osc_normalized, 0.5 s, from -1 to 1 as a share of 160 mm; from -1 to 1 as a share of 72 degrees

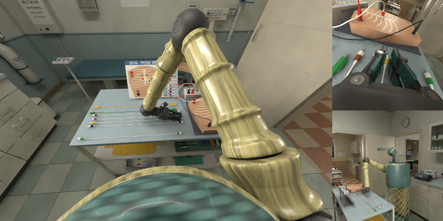R 620 -167 850, -6 -93 -37, -100 7 0, 14. Base. Head -8 47. Camera 129 -11 1456, 68 -9 -73, -14 -99 0

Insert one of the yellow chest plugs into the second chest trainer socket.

[0.026, 0.289, 0.240, 0.003, 0.000, 0.001, 0.87, 0.000, 0.000, 0.000, 0.000, 0.000]
